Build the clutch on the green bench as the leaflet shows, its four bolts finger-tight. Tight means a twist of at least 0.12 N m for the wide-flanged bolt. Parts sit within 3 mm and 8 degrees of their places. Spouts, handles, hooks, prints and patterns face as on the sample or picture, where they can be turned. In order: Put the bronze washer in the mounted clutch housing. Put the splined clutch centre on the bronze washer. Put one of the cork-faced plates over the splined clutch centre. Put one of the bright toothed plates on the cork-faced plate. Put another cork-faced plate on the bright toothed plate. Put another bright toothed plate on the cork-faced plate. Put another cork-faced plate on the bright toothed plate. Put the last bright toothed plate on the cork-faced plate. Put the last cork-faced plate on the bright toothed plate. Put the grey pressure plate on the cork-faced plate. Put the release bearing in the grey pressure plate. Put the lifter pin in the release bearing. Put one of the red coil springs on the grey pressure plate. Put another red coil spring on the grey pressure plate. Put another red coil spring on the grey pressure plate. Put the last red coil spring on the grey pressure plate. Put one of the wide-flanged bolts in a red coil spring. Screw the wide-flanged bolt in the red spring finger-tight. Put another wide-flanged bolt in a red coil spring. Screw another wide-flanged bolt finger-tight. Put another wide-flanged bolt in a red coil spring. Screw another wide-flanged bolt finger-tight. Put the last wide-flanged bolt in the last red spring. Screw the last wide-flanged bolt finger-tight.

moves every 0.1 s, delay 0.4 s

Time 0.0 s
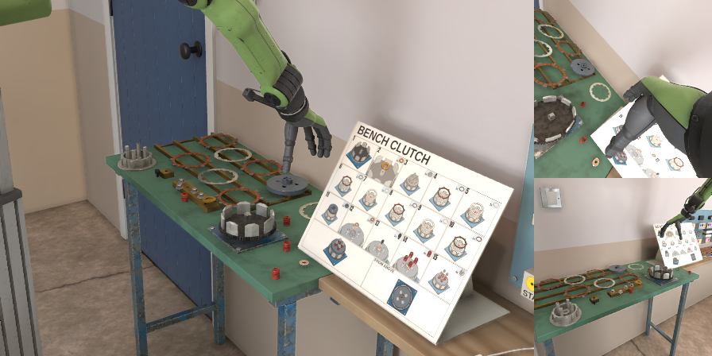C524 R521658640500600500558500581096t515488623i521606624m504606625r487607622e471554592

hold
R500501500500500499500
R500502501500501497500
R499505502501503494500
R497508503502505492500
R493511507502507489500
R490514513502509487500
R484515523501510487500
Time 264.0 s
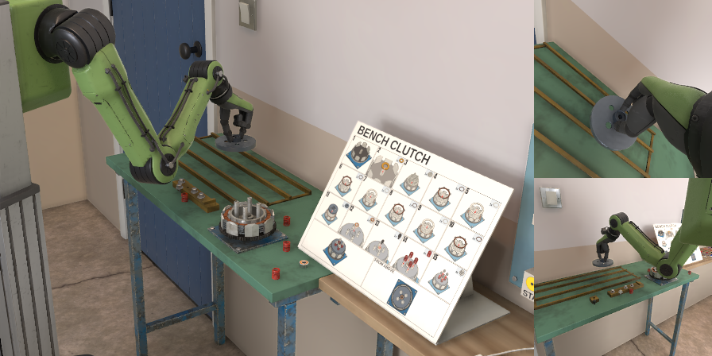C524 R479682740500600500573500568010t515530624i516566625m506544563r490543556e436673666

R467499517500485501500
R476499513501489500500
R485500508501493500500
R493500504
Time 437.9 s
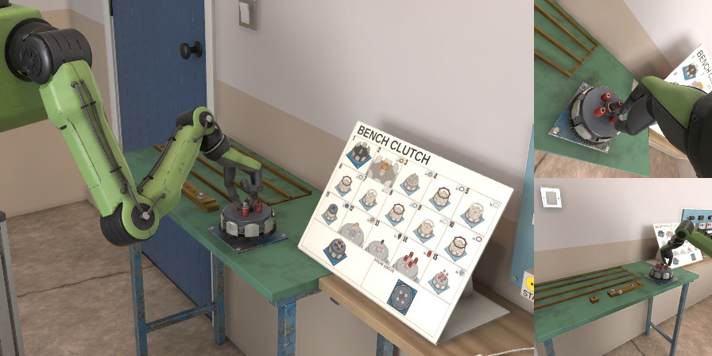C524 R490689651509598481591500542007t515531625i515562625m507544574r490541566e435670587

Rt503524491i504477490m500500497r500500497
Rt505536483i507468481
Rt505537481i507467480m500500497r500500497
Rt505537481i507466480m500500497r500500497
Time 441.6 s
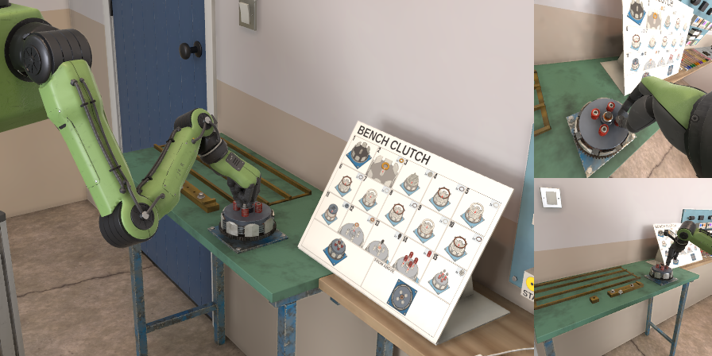C524 R490689650503597525593506464000t509538624i517556626m507545562r490544556e435669584

Rt506510497i501491497
Rt500499500i500501500
Rt500498500i500502500
Rt500497500i499503500
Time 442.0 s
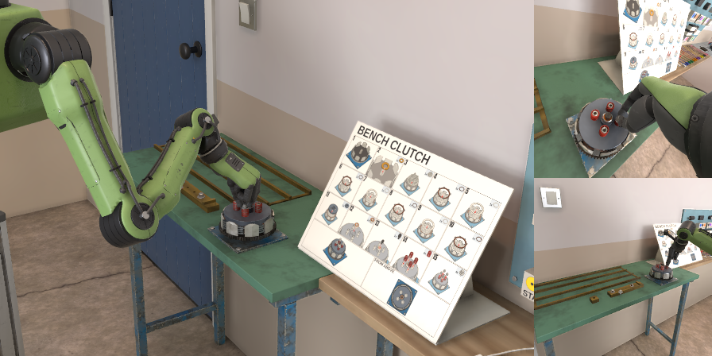C524 R490689650503596526592507462000t509538624i517556626m507545562r490544556e436669584

Rt500497500i499504500
Rt503492500i498508499m500499505r500498504
Rt505494500i498508499m500499507r500497506
Ri499504499m500499505r500497507
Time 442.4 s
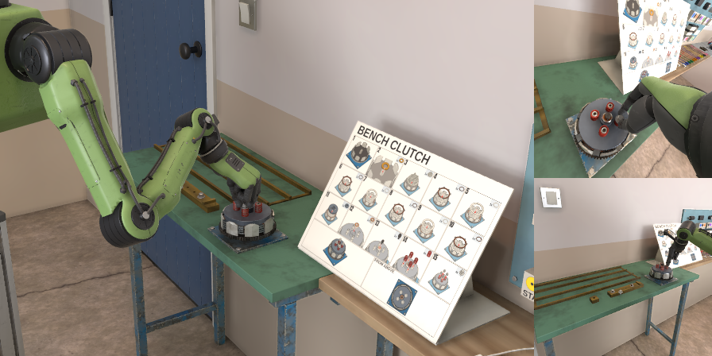C524 R490689650503596526592507462002t509535624i517558626m507545562r490544556e436669584

Rt503499500i499500500m500498504r500499505
Rm500499504r500500504
hold
hold
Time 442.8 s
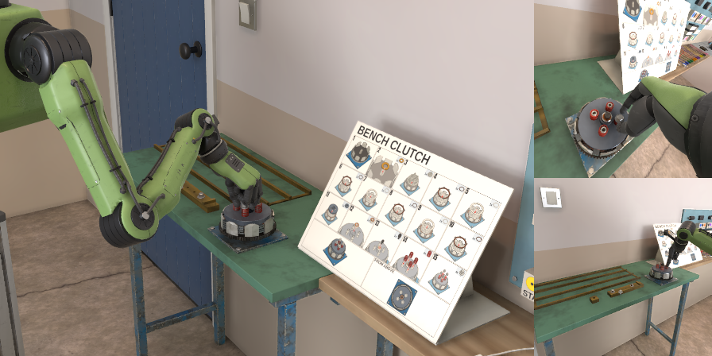C524 R490690650503596526592507462011t512529624i516566625m507544567r490541559e435669584

Ri500499500m499500502
R500499500499499500500m499501502
R500498501497495500500
R500498502494490499500t501501500
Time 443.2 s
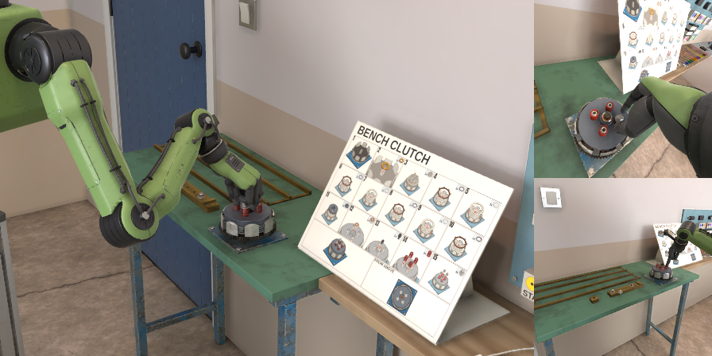C524 R490690650503596526592507462012t514528624i515566625m507543572r490540566e435669584

R500497502492487499500
R500495502491486499500m500500501
R500493502491484498500
R500493502491483498500
R500494502490485499500
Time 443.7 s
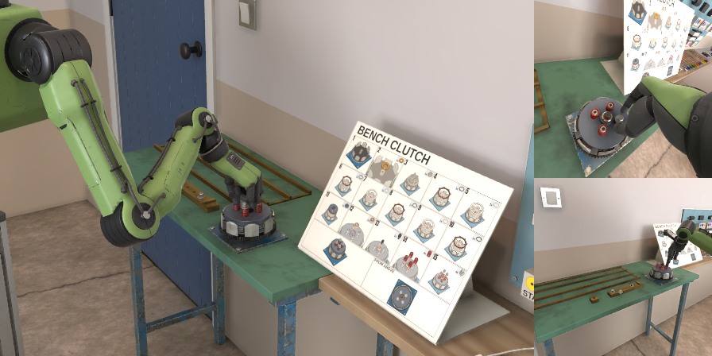C524 R490689650502598522595506469012t515528624i515566625m506543574r490540566e436669585

R500495502491488500500
R500497502495493500500
R500499501498497500500
hold
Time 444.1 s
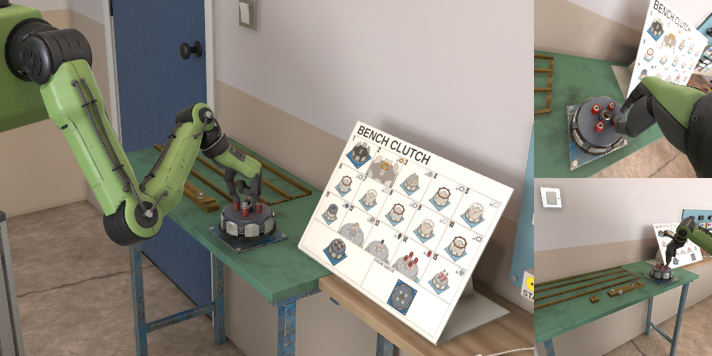C524 R490687650501600509600500490011t515528624i515566625m506543574r490540566e437669586

hold
hold
hold
hold
